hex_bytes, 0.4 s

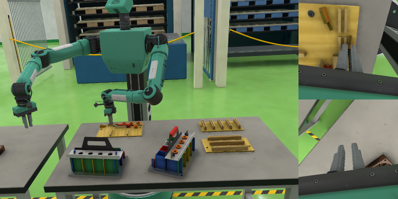R -694 597 1316, -2 100 2, -60 0 -80, 15. L -312 789 1716, 1 100 0, 14 0 99, 4. Base. Camera 815, -2 34 94, 100 5 0

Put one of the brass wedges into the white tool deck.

800800800800800800DD97FC7FB730800800800FFF800800800
